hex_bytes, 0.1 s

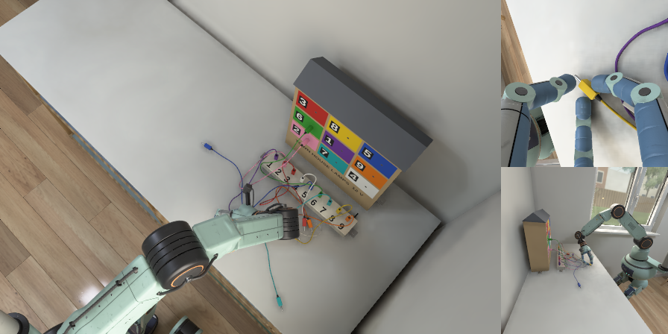R -66 1267 354, -65 73 24, 68 69 -24, 20, tips 0 -19 147, 15 8 145, -16 7 146. Base. Camera 1284, 1 92 38, 100 -1 0

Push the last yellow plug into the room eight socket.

8078007E57FE7C87BFD23800800800800800800800800800800800800
